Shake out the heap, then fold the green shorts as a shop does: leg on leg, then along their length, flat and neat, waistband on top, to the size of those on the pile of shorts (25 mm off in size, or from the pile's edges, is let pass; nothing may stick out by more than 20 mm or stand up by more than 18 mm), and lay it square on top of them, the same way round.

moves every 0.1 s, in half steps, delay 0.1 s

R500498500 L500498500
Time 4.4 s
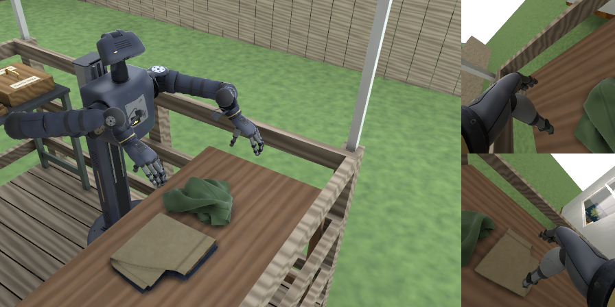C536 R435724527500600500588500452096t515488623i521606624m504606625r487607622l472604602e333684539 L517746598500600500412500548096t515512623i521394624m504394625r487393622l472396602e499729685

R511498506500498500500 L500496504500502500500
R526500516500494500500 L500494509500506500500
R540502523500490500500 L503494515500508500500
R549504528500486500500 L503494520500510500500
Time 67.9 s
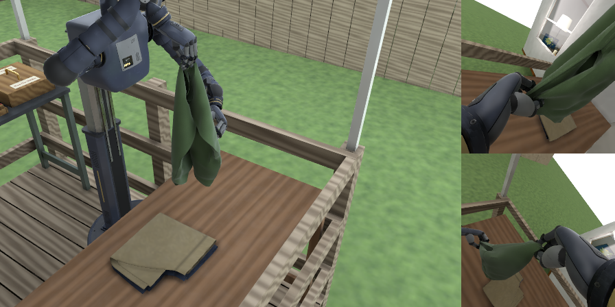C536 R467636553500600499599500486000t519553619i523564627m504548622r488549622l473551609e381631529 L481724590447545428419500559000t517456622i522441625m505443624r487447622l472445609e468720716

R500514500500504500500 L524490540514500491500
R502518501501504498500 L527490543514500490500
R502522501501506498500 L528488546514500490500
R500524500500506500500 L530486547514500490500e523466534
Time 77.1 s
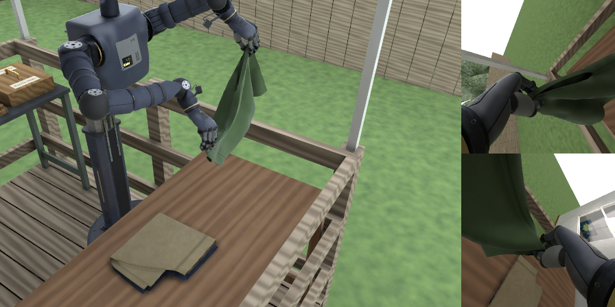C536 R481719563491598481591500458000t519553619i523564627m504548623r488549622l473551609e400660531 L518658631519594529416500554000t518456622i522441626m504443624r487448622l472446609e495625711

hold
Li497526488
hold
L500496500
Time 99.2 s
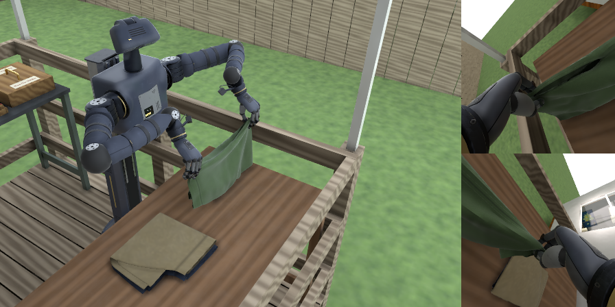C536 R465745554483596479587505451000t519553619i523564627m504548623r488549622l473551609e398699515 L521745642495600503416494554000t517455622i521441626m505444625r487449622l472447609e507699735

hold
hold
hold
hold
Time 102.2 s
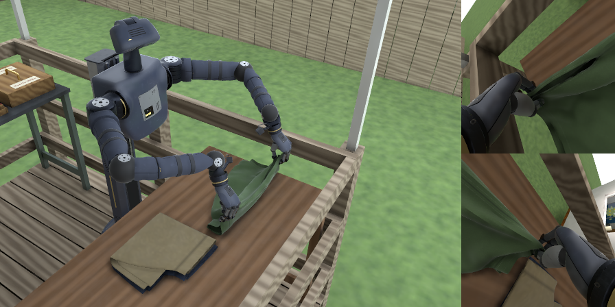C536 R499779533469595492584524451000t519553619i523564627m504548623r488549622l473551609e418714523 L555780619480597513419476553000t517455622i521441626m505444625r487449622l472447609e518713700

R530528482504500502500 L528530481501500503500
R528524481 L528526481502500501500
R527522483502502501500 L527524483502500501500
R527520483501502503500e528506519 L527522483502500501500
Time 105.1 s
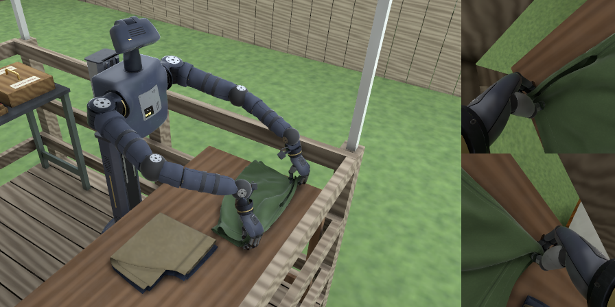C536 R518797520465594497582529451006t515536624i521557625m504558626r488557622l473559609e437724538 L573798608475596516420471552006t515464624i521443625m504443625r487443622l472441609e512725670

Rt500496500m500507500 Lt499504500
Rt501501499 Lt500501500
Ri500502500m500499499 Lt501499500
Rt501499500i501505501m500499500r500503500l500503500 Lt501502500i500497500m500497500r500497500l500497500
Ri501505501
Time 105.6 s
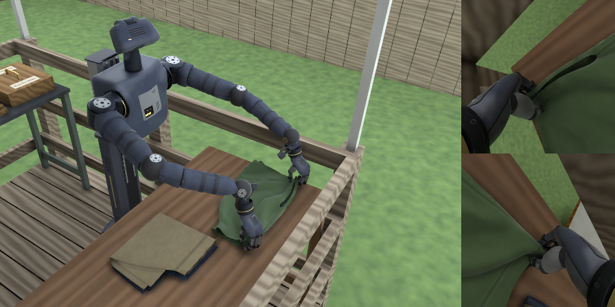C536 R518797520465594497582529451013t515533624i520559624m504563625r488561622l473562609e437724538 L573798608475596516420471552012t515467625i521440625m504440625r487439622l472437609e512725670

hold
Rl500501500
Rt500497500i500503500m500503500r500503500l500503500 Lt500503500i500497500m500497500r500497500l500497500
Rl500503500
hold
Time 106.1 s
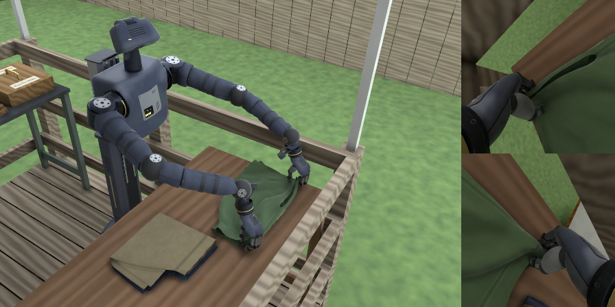C536 R518797520465594497582529451020t515530625i521564625m504564626r488565622l473566609e437724538 L573798608475596516420471552020t515471625i521436625m504436625r487435622l472433609e512725670

hold
Rt500497500i500503500m500503500r500503500l500503500 Lt500503500i500497500m500497500r500497500l500497500
hold
Rl500503500
hold
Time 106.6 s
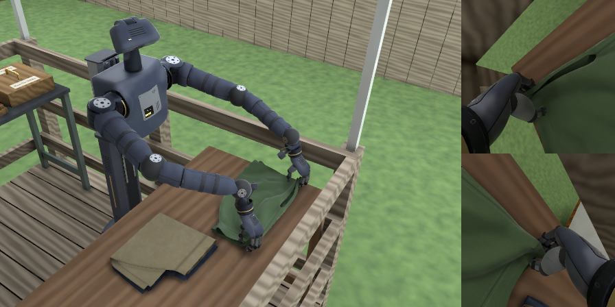C536 R518797520465594497582529451028t515526625i521568625m504569626r488569622l473571609e437724538 L573798608475596516420471552028t515475625i521432626m503432625r487431622l472429609e512725670

Rt500496500i500503500m500503500r500503500l500503500 Lt500503500i500497500m501496500r500497500l500497500
Rl500503500 Lt500503500
Rr500503500 Ll500497500
hold
Rt500497500i500503500m500503500r500503500l500503500 Lt500504500i500497500m500497500r500497500l500497500
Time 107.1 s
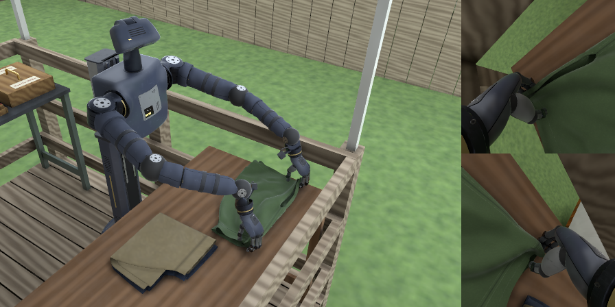C536 R518797520465594497582529451034t515522625i521571625m504572626r488572622l473574609e437724538 L573798608475596516420471552034t515477625i521429626m504428625r487428622l472426609e512725670

Ll500497500
hold
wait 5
R504488497 L503488499
R507476495 L506478497
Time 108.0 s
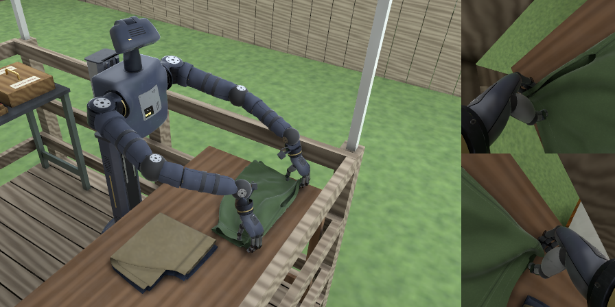C536 R518797520465594497582529451039t515520625i521574625m504574626r488574622l473576609e437724538 L573798608475596516420471552040t515481624i521426626m504425625r487425622l472423609e512725670

R510468494 L506468497
R510464494t500499500i500501500m500501500r500501500l500501500 L505464496i500499500r500499499
R505456494501500498500 L505460498
R501452494500500496500t500497500i500503500m500503500r500503500l500503500 L503454499499502497500t500503500i500497500m500497500r500497500l500497500e510472516
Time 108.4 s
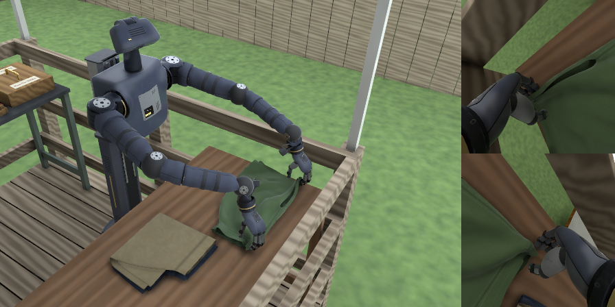C536 R521790519465594497582529451040t515519625i521575625m504575626r488575622l473577609e438721538 L574791607475596516420471552041t515481624i521426626m504425625r487425622l472423609e513721669

R495450493503502490500e472476472 L499450502497504494500
R488448494504504484500t500496500i500503500m500503500r500503500l500503500e462472460 L494448503493506492500t500503500i500497500m500497500r500497500l500496500
R480448494505506482500t501496500i500503500m500503500r500503500l500503500 L490448506492506489500t501503500i500497500m500497500r500497500l500497500
R477450497505504482500i500503500r500503500l500503500 L487450507492506489500t501503500i500497500m500497500r500497500l500497500
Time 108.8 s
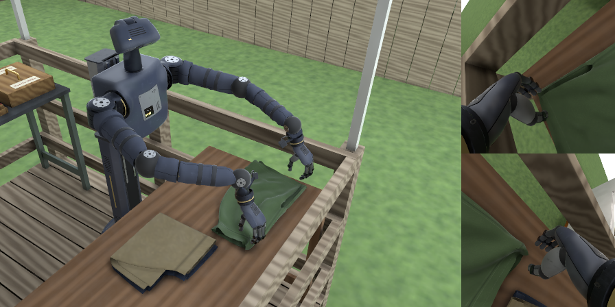C536 R519780517473596499583523450047t514516625i521578625m504578626r488578622l472580609e430715530 L574781607481597513420477555047t514484624i521423626m504422625r487422622l472420609e516715679

R472452497504504484500t500497500i500504500m500503500r500504500l500504500 L485452508491506491500t500504500i500496500m500497500r500496500l500497500
R470454498503504486500t500497500m500503500 L484454510493506492500m500497500l500497500
R469460499505504487500t500497500i500503500m500503500r500503500l500503500 L484460510495506493500t500504500i500497500m500497500r500497500l500497500
R468466501504504488500t500497500i500503500m500503500r500503500l500502500 L484464510495506493500t500503500i500497500m500497500r500497500l500497500
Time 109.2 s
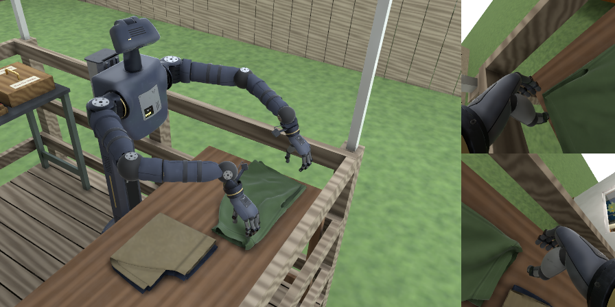C536 R514770517486599502584513448054t515512625i521582625m504582626r488582622l472584609e418712522 L571771608489599508421486560054t515488625i521418626m504418625r487418622l472416609e518710690

R472472501503502490500t500497500l500502500 L485470508496504495500
R477478501504502493500t500498500 L487476507496502495500
R487486500502502496500 L493486505t500501500
L499494502500502500500
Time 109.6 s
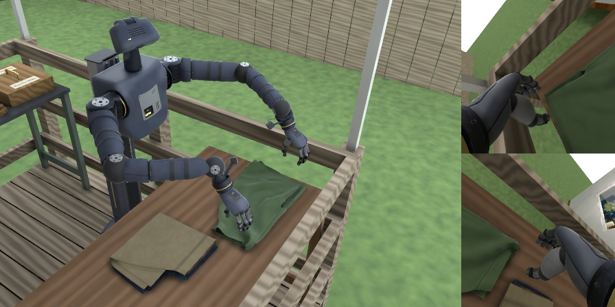C536 R508765517493600505584509446059t515509625i521584625m504584626r487584622l472587609e410711519 L568765610494600505422492562059t515490625i521416626m504416625r487415622l472413609e518709696

hold
hold
hold
R499490502e500488500 L497490501e500488500
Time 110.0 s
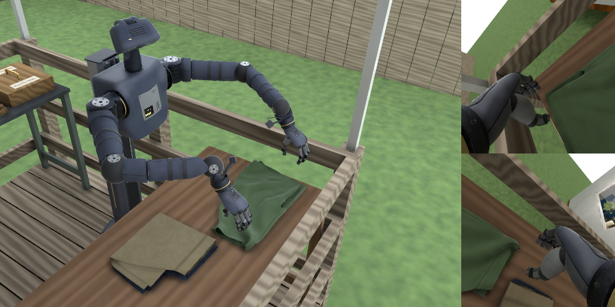C536 R508765517493600505584509446060t515509625i521584625m504584626r487584622l472587609e410711519 L568765610493600506423491563060t515491625i521416626m504416625r487415622l472413609e518709696

R499476502e500474500 L497476501e500474500
R500460500e500462500 L500462500e500462500
R500452500e500458500 L500452500e500456500
R500446500e500456500 L500444500e502454501
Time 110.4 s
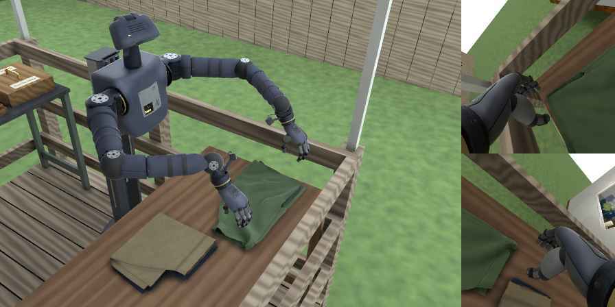C536 R508758517493600505584509446060t515509625i521584625m504584626r487584622l472587609e410703519 L568759610493600506423491563060t515491625i521416626m504416625r487415622l472413609e518701696

R499452502e499460502 L500450500e502458501
R500454500e499460502 L500456500e502460501
R498456499e499458502 L499456502e499460502
R500454500e499456502 L500454500e502456501
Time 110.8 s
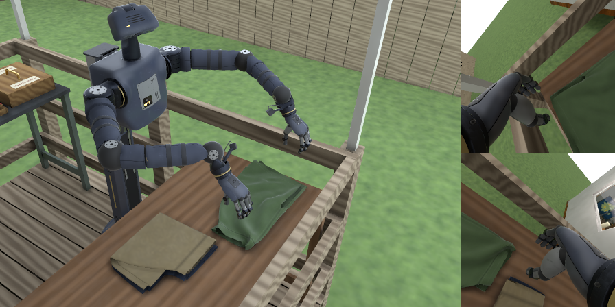C536 R508748517493600505584509446060t515509625i521584625m504584626r487584622l472587609e410694519 L568749610493600505423491563060t515491625i521416626m504416625r487415622l472413609e518691696

R499456502e500456500 L500456500e500456500
R500458500e500458500 L500456500e500458500
R500464500e499464502 L500462500e502464501
R500476500e500470500 L500476500e499470502
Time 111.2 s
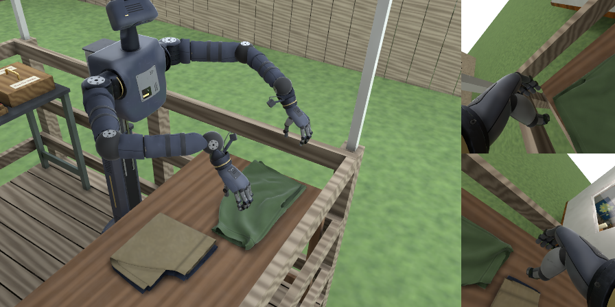C536 R508739517493600505584509446060t515509625i521584625m504584626r487584622l472587609e410685519 L568739610493600506423491563060t515491625i521416626m504416625r487415622l472413609e518682696

Re500488500
Re497502501 Le502500501
hold
hold
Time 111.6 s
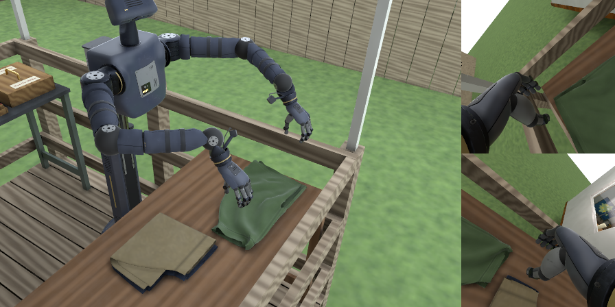C536 R508737517493600505584509446060t515509625i521584625m504584626r487584622l472587609e410683519 L568738610493600506423491563060t515491625i521416626m504416625r487415622l472413609e518680696

hold
B500500497
B500500485
B500500467
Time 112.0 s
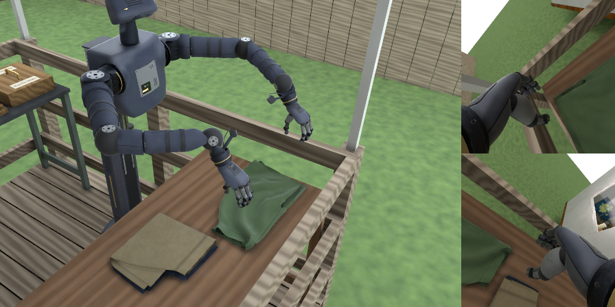C536 R507737517493600505583509445060t515509625i521584625m504584626r487584622l472587609e408683519 L568738609493600506423491563060t515491625i521416626m504416625r487415622l472413609e519680694

R496498495 L498496495 B500500451
L495496493 B500500444
R494498495 B500500447
B500500459
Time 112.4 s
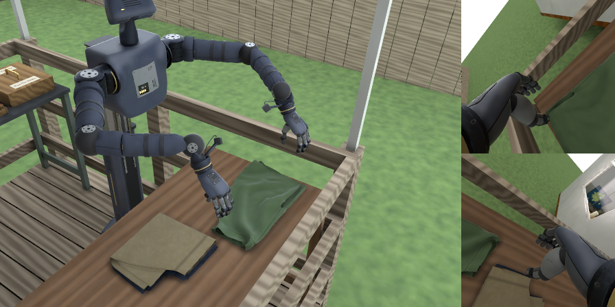C536 R486737501493600506574509434060t515509625i521584625m504584626r487584622l472587609e387683518 L559738583494600507433491574060t515491625i521416626m504416625r487415622l472413609e524680673

R503494506 B500500477
L505498507
R508496506 L507498508 B501500500
L503498504 B502500499
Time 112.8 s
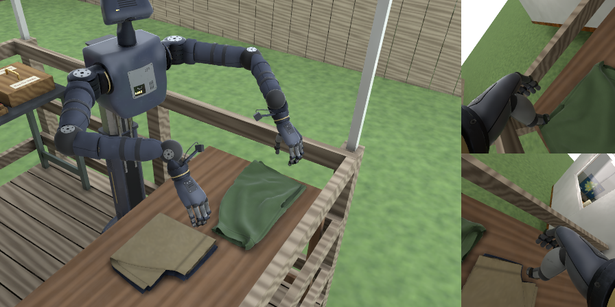C536 R476737496494600506570509429060t515509625i521584625m504584626r487584622l472587609e381683518 L555738574495600507438491578060t515491625i521416626m504416625r487415622l472413609e524680668

L499498497 B503500497
B504500496
B505500495
R500498500 B505500494
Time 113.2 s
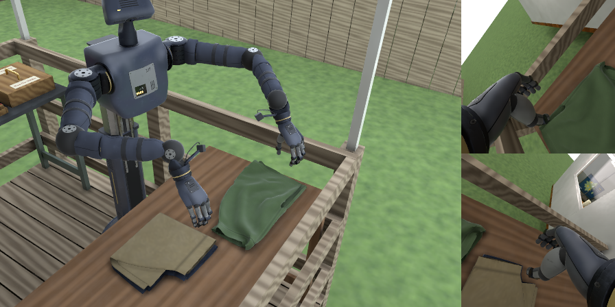C536 R476737494494600506570509429060t515509625i521584625m504584626r487584622l472587609e381683517 L555738571495600507438491578060t515491625i521416626m504416625r487415622l472413609e526680665

B506500494
B507500493
B508500492
B509500491
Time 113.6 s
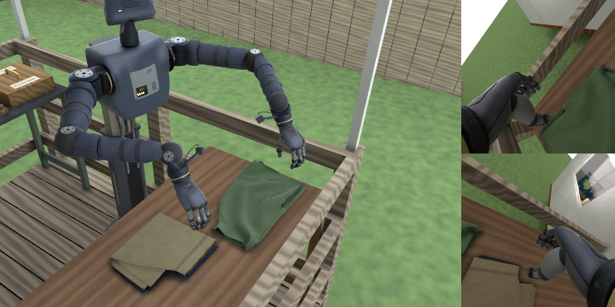C536 R475737491494600506568509427060t515509625i521584625m504584626r487584622l472587609e381683516 L556738567495600507440491580060t515491625i521416626m504416625r487415622l472413609e528680661

B509500491
B509500490
B510500489
B510500489
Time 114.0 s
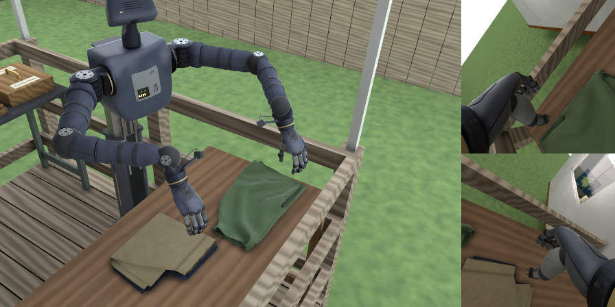C536 R473737486494600507566509425060t515509625i521584625m504584626r487584622l472587609e380683513 L556738559495600507442491581060t515491625i521416626m504416625r487415622l472413609e531680654

B510500489
B511500489
B511500489
B511500489
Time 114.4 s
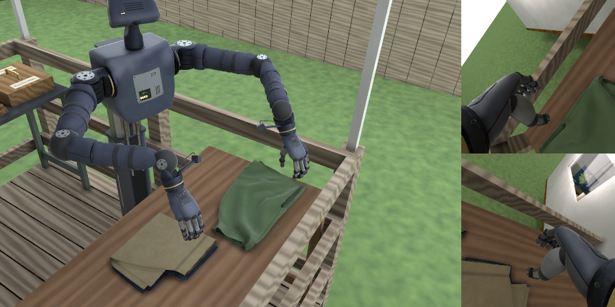C536 R471737480494600507564509423060t515509625i521584625m504584626r487584622l472587609e378683511 L556738550495600507445491583060t515491625i521416626m504416625r487415622l472413609e535680646

B510500489
B510500489
B510500490
B510500490
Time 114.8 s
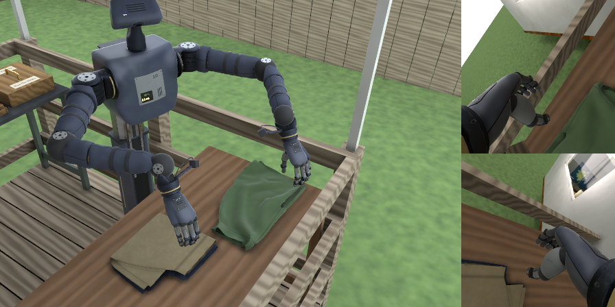C536 R469737475495600507561509421060t515509625i521584625m504584626r487584622l472587609e377683508 L556738542495600508448491585060t515491625i521416626m504416625r487415622l472413609e538680638

B509500490
B509500491
B508500492
B508500492
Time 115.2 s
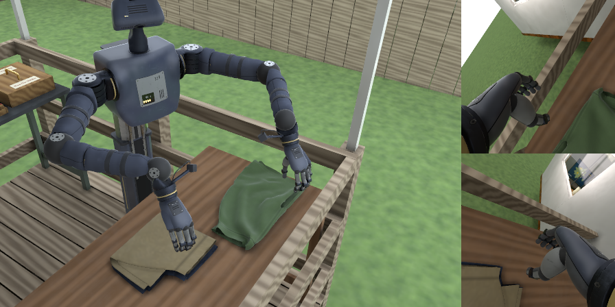C536 R467737470495600507559509420060t515509625i521584625m504584626r487584622l472587609e376683506 L556738535496600508450491586060t515491625i521416626m504416625r487415622l472413609e540680632

B507500493
B506500494
B505500495
B504500496
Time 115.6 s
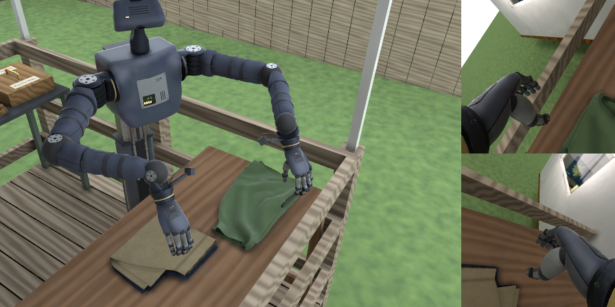C536 R465737466495600507557509418060t515509625i521584625m504584626r487584622l472587609e375683505 L556738529496600508452491587060t515491625i521416626m504416625r487415622l472413609e542680627

B503500497
B503500497
hold
hold
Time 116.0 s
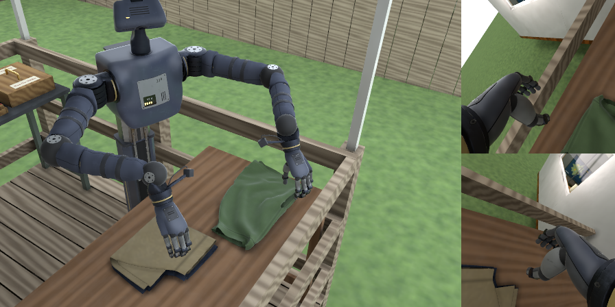C536 R464737465495600507556509418060t515509625i521584625m504584626r487584622l472587609e375683504 L555738527496600508453491588060t515491625i521416626m504416625r487415622l472413609e543680625

hold
hold
hold
hold
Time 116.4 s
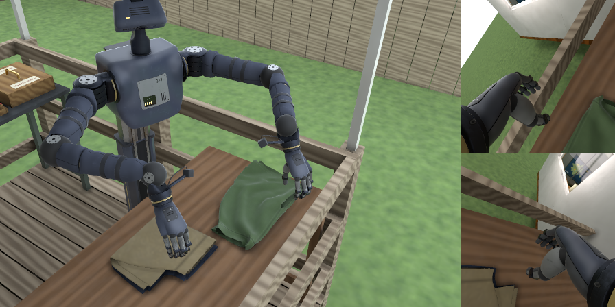C536 R464737465495600507556509418060t515509625i521584625m504584626r487584622l472587609e375683504 L555738527496600508453491588060t515491625i521416626m504416625r487415622l472413609e543680625

hold
hold
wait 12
B500500497
B500500492
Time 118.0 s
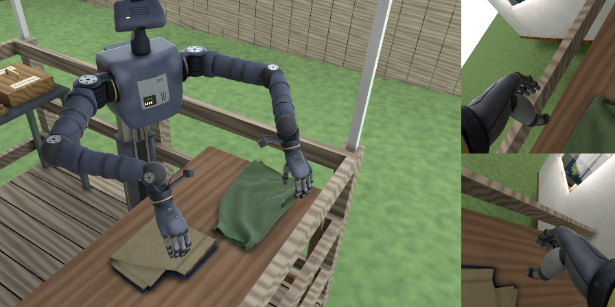C536 R464737465495600507556509418060t515509625i521584625m504584626r487584622l472587609e374683504 L555738527496600508453491588060t515491625i521416626m504416625r487415622l472413609e543680625

B500500488
B500500488
B500500493
hold
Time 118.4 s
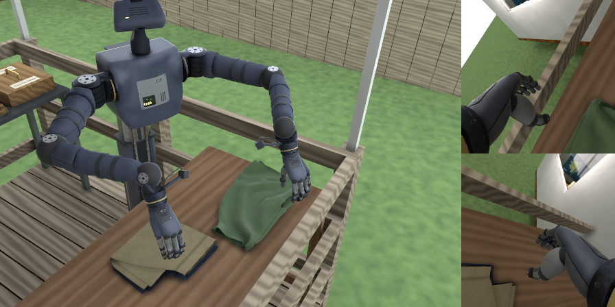C536 R459737463495600507554509416060t515509625i521584625m504584626r487584622l472587609e370683505 L552738522496600508456491589060t515491625i521416626m504416625r487415622l472413609e542680621

hold
hold
hold
hold
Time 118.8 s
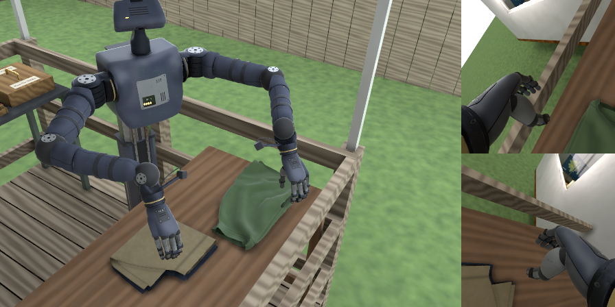C536 R459737463495600507554509416060t515509625i521584625m504584626r487584622l472587609e370683505 L552738523496600508456491589060t515491625i521416626m504416625r487415622l472413609e542680621

hold
hold
hold
hold
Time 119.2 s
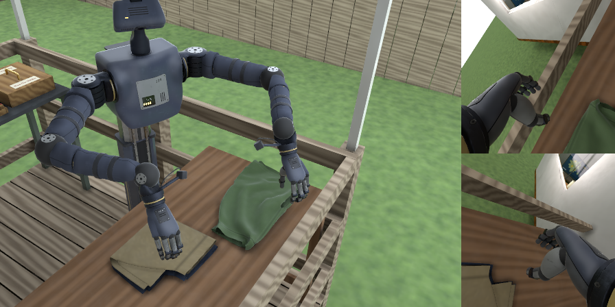C536 R459737463495600507554509416060t515509625i521584625m504584626r487584622l472587609e371683505 L552738523496600508456491589060t515491625i521416626m504416625r487415622l472413609e542680621

hold
hold
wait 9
R503500511500504500500 L496500500500504500500
R506502523499506497500 L491504500499510502500
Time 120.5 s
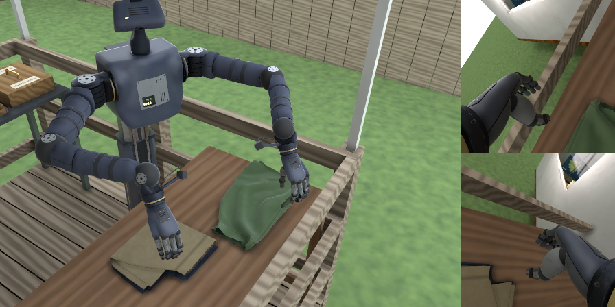C536 R459737463495600507553509416060t515509625i521584625m504584626r487584622l472587609e371683505 L552738523496600508456491589060t515491625i521416626m504416625r487415622l472413609e542680621

R507506531499508497500 L487508500499514502500
R509508534501510498500 L487510500499516502500t500499500l500501500
R513508540502510496500 L485510499499518502500
R514510543500512496500 L483512498499518502500
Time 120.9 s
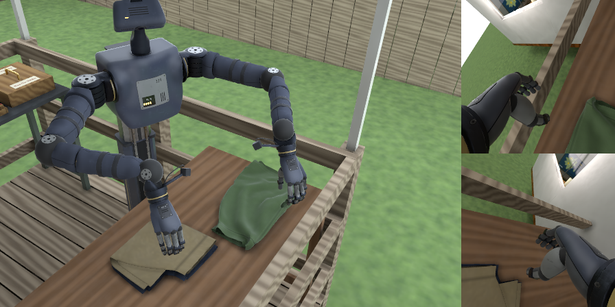C536 R461739470498600508548508412060t515509625i521584625m504584626r487584622l472587609e371685505 L549740522496600508466491594059t515490625i521416626m504416625r487415622l472414610e542683622

R514510546500514496500 L481514497499520502500
R517512549500514496500 L479514498498522504500r500501500
R521514551500516496500 L479514498498524504500i500501500m500501500
R523516555500516496500e527510500 L479516498498526504500i499500500
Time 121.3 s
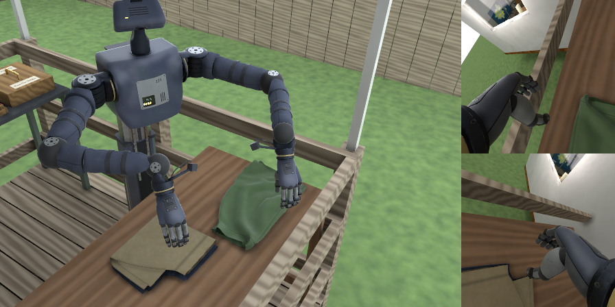C536 R465742481502600507538506408060t515509625i521584625m504584626r487584622l472587609e373687505 L545743522495600508482492598059t515490625i521416626m504416625r487416622l472414609e542686621

R524516558500516496500e531508501 L477518497498528504500t500495500i499502500m500502500
R524516558500518496500 L475520496498528504500t501500500i499500500m499500500r500501500l500501500
R526518559500520496500 L472520497498528504500t500495500i500503500m500502500
R528518560500518496500 L474518498498530504500t500501500i501501500m500501500
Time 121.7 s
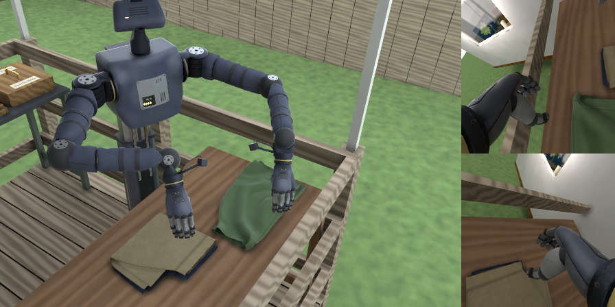C536 R470746493507600507526505403060t515509625i521584625m504584626r487584622l472587609e381690506 L540748521494600508503493600056t515488625i520417626m504417625r487416622l472415610e541690620

R529520560500518496500 L474520498498530504500
R530520559498520495500 L474520498498530504500r500501500l500501500
R530522559499520493500e554520513 L472520497498530504500
R529522558501518494500m500499500r500498500l500498500 L472520497498530504500
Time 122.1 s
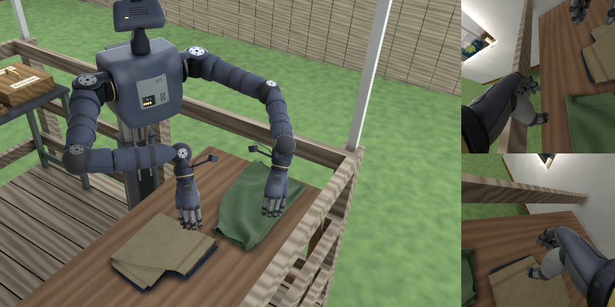C536 R477751506512599504511503401060t515509625i521584625m504584626r487584622l472587609e392695508 L534753520493599508526494596055t515488625i521418626m504418625r487417622l472416610e538695617

R529520556500514496500t500506500i500496500m500498499 L472518497498530504500
R530520554499512497500t500503500m500497500r500497500l500497500 L475518496499528502500t500499500i500501500r500501500e484510478
R532520551497512496500t500509499i500495500m500497499 L475518496499528502500
R534522547497512496500t501519497i499490499m500493499r500497500l500497500 L477516497498526504500
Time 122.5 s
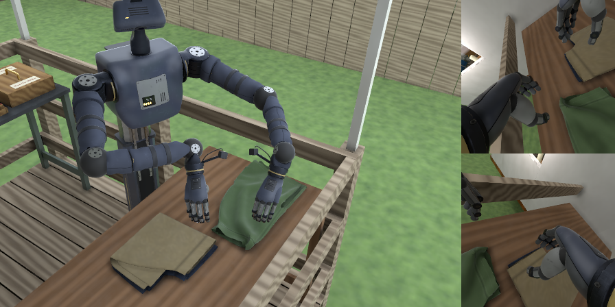C536 R484756518516599503500503400053t515513625i521581625m504582625r488582622l472584609e403701512 L528758519493599508547496588055t515488625i521418626m504418625r487418622l472416610e535698612

R533520544497510496500t500504500i500497500m500498500 L479516498500524504500m500501500
R531520541499510497500t500506499i500495499m500496500r500497500l500498500 L479514498499524502500t500499500l500501500
R529518535499510497500t499491502i500503501m500501501e542514527 L480514499499522502500
R528516533497508496500t500494500i500502500m500499500r500498500l500498500 L481512497499520502500
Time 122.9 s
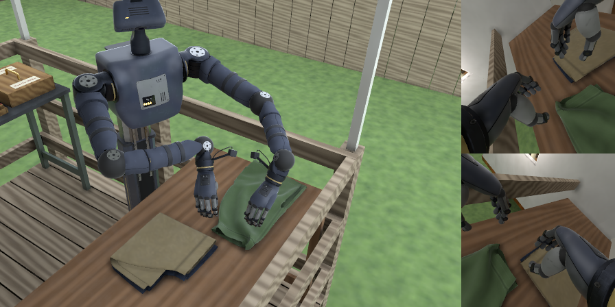C536 R491761527518598500492501400038t515523624i521575625m504577625r488579622l472581609e413705519 L524762519493599508563498578053t515487625i521419626m504419625r487418622l472417610e531702607

R525514529497508496500t500494501 L483510498499518502500
R522514527499506497500t500499500i500499500m500499500r500499500l500498500 L485510499499516502500t500499500r500501500
R519510524499506497500i500499500 L487508500499514502500t500500499i500501500
R515508519 L489506499499510502500t500500499
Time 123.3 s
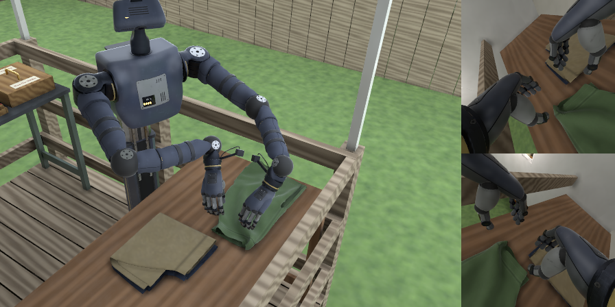C536 R497764534520598497487500401045t515517624i521576625m504577625r488578622l472579609e420708524 L520764519492599509573500569053t515487625i521419626m504419625r487419622l472417610e527703604

R508504511500502500500 L494502499500506500500t500501500
R503500504500502500500
Lt500500501
hold
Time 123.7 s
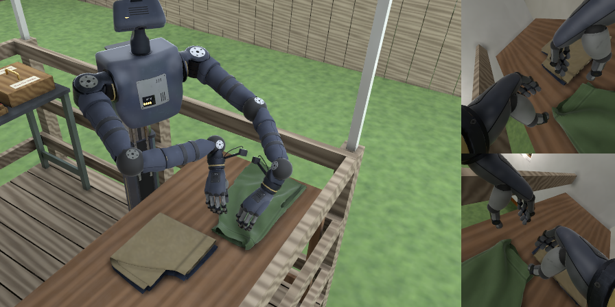C536 R499765535521598497484500401044t515517624i521576625m504576625r488578622l472579609e422709526 L519765518492599509575500566053t515487625i521420626m504419625r487419622l472417610e526703602

hold
R498508499e501506498 L500506500e500508500
R498524499e501522498 L500524500e500526500
R500538500e500540500 L498540499e498540499
R500548500e499548502 L498548499e496546498
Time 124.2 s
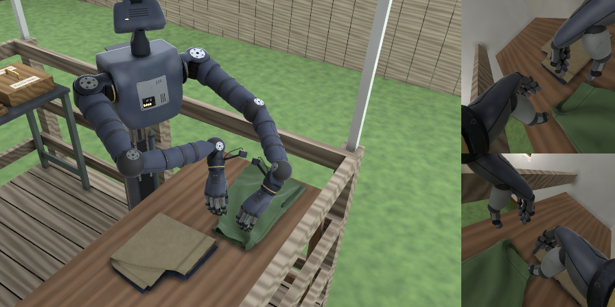C536 R498769535521598497484500401044t515517624i521576625m504576625r488578622l472579609e422714525 L519769518492599509575500566053t515487625i521420626m504419625r487419622l472417610e526708602

R500546500e499546502 L500546500e496546498
R500540500e500542500 L499540502e498544499
R499536502e500540500 L499536502e500540500
R499530502e501538498 L500530500e502536501
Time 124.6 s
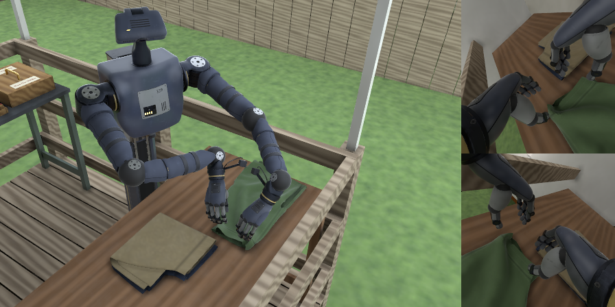C536 R499780535521598497484500401044t515517624i521576625m504576625r488578622l472579609e422723526 L519779518492599509575500566053t515487625i521420626m504419625r487419622l472417610e525718602

R500514500e501524498 L500514500e504524502
hold
hold
hold
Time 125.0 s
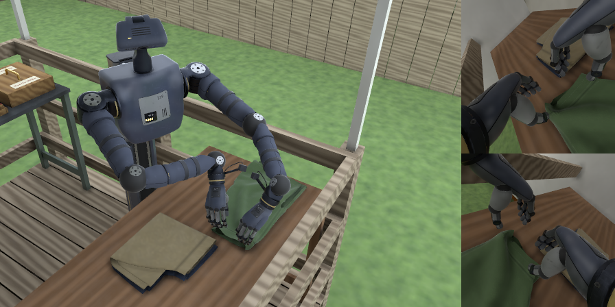C536 R499782535521598497484500401044t515517624i521576625m504576625r488578622l472579609e422726525 L519782518492599509575500566053t515487625i521420626m504419625r487419622l472417610e526720602

hold
R500502500 L498502499
R500506500 L500504500
R499510502 L500510500
